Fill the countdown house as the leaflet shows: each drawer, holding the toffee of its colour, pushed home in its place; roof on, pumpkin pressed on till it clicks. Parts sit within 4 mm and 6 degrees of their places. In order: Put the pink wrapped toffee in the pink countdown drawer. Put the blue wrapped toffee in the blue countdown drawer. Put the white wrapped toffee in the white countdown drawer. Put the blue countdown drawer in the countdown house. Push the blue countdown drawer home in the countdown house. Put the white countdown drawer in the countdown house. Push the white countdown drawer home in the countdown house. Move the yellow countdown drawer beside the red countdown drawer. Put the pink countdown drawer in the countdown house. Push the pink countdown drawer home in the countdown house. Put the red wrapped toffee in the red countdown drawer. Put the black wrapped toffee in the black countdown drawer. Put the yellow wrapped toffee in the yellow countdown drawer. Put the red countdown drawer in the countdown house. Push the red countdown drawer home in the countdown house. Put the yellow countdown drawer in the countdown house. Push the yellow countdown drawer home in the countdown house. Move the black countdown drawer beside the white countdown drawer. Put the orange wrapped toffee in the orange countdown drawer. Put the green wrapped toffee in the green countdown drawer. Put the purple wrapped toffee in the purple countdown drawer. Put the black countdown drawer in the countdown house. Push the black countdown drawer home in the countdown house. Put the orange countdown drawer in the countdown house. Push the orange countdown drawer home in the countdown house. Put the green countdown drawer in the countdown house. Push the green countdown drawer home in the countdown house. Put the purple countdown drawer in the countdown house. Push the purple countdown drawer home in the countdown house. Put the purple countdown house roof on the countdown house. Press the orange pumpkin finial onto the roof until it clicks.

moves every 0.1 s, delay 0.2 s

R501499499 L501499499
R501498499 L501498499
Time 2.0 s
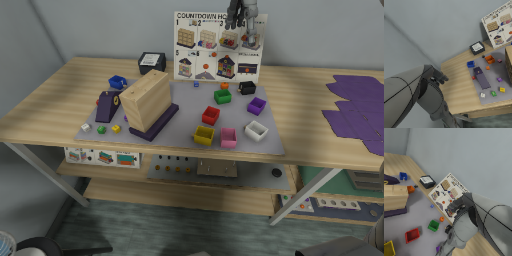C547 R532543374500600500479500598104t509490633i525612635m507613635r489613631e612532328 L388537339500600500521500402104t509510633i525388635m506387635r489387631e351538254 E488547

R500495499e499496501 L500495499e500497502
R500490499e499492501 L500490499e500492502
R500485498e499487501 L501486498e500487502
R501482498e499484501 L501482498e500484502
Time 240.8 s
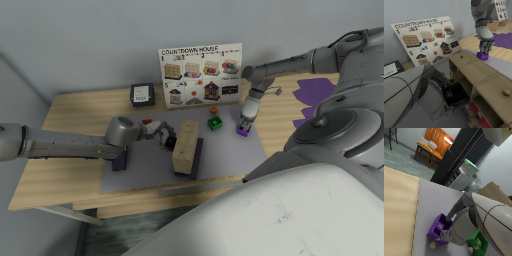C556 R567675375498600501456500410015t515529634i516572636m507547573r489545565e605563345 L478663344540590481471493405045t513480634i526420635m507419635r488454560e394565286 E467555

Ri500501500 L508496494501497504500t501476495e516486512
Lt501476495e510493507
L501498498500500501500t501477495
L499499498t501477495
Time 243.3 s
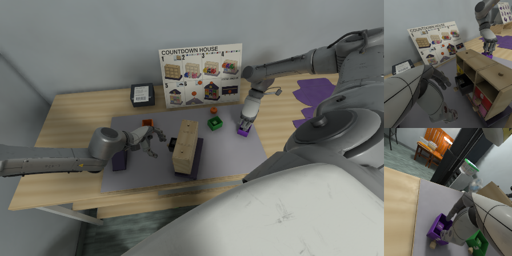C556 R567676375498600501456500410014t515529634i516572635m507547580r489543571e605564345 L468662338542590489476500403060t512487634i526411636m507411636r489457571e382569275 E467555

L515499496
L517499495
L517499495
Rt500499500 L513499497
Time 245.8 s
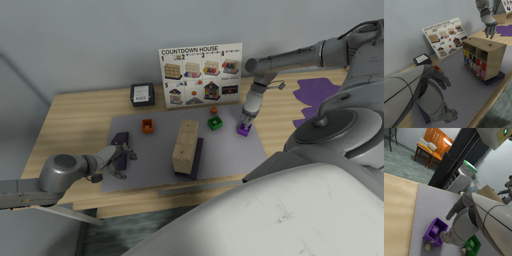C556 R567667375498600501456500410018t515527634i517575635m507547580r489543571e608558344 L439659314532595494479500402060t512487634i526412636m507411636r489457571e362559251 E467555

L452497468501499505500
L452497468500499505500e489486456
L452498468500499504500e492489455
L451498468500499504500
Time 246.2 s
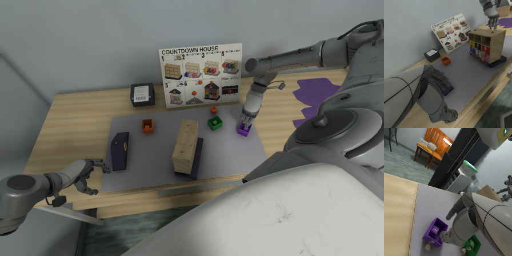C555 R567667375498600501456500410018t515527634i517575635m507547580r489543571e608558344 L417658301525597496481501402060t512487634i526412636m507411636r489457571e354555229 E467555

L452497467500499505500
L451497467501499505500
L452497468501499504500
L452497468500498504500
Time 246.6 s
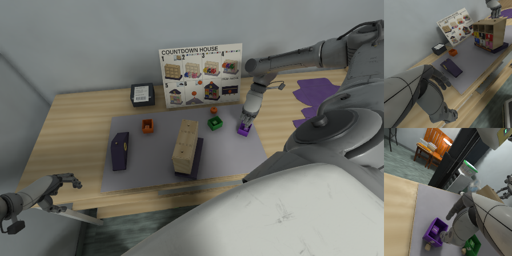C555 R567668375498600501456500410018t515527634i517575635m507547580r489543571e608558344 L396658287518598497483500401060t512487634i526412636m507411636r489457571e351550208 E467555

L452498469500498505500
L452498469501499505500
L452497468501499505500
L452497467501498505500
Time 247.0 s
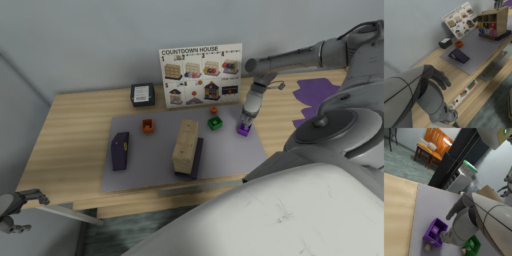C555 R567667375498600501456500410018t515527634i517575635m507547580r489543571e608558345 L374657274511599498485500401060t512487634i526412636m507411636r489457571e353549187 E467555

L454498469501498504500
L456498471500499504500
L463498476500499504500
L475498483500499503500
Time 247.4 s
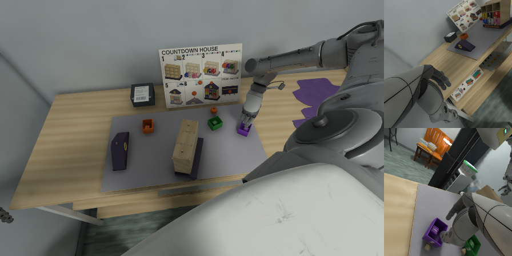C555 R567667375498600501456500410018t515527634i517575635m507547580r489543571e608558345 L355656262505600500487500401060t512487634i526412636m507411636r489457571e358550172 E467555

L487499490500499502500
L495499495
L500499498500500501500
hold
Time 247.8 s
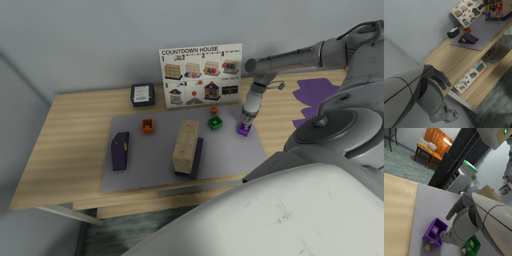C555 R567667375498600501456500410018t515527634i517575635m507547580r489543571e608558345 L341655253501600500488500401060t512487634i526412636m507411636r489457571e360549168 E467555

hold
hold
L500500500
R501500500
L501500500
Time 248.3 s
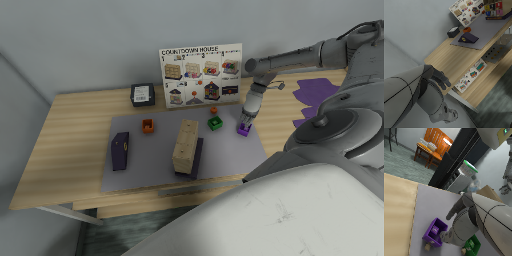C555 R567668375498600501456500410018t515527634i517575635m507547580r489543571e608558345 L340655253500600500488500401060t512487634i526412636m507411636r489457571e360549167 E467555

hold
R501499499
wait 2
Rt499496501i500505502m500500505
Rt497485502i500518503m499506524
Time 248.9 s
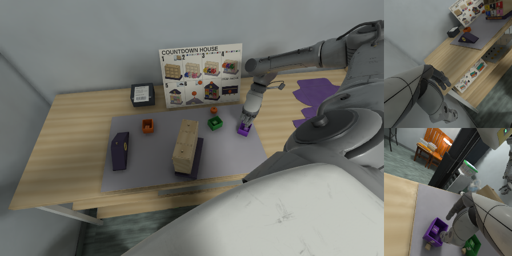C555 R568668375498600501456500410018t515527634i517575635m507547580r489543571e608558345 L340655253500600500488500401060t512487634i526412636m507411636r489457571e359549168 E467555

Rt496473501i504525502m498530547
Rt495472499i508530498m497556548
Rt497477497i508521497m500557530
Rm503536508 L501499499
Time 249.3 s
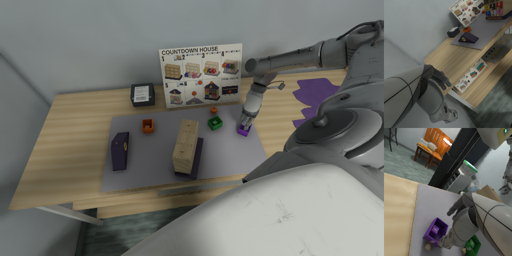C555 R568668375498600501456500410055t511508636i519596638m505561617r489543571e608558345 L340655253500600500488500401060t512487634i526412636m507411636r489457571e359549168 E467555

Rm503517500
hold
R499499499t501503500i501499500m500496500
R492497500500502500500t501507501i500495501m500490501
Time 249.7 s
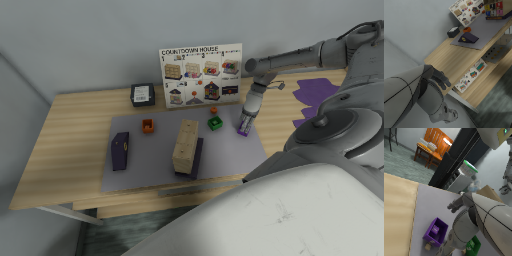C555 R568668375498600501456500410104t509491633i525612635m507610635r489543571e608558345 L340655253500600500488500401060t512487634i526412636m507411636r489457571e359549168 E467555

R482494500499504499500t502510500i500492500m500487500
R466489501499508498500t502511500i500490500m500489500
R452484502499511498500t502511500i500490500m500490500e485497512
R446482503499513498500t501505500i500490500m500495500
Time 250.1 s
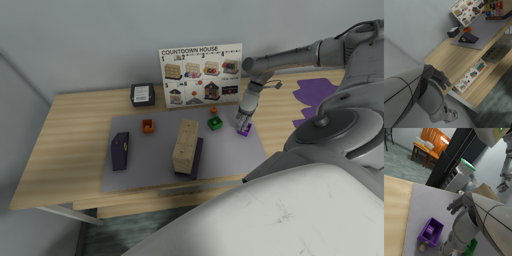C555 R562666376499600500452500412087t510499634i525605636m507600635r489543571e607558346 L340655253500600500488500401060t512487634i526412636m507411636r489457571e359549168 E467555

R443481503499513498500t501505500i500496500m500496500
R443482503498513499500t501504500i500496500
R442482503498514499500t500501500i501500500m500499500
R443482503498514499500t500506500i500497500m500497500r500500499e475501515
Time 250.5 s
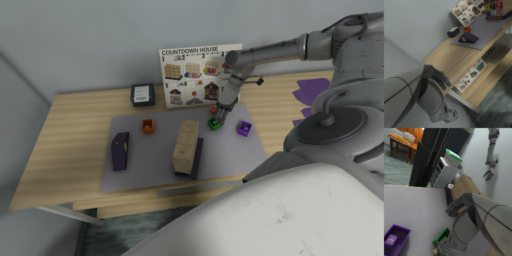C555 R538659377503600498436501423070t512507634i525595636m507592635r489543571e601557350 L340655253500600500488500401060t512487634i526412636m507411636r489457571e360549168 E467555

R442482503498514499500t500501500i500499500m500500501r500500501
R443489504498514499500i500501500m500499500r500500501
R443497504499513499500i500499500m500501500r500500501
R443507504499513499500i500498500
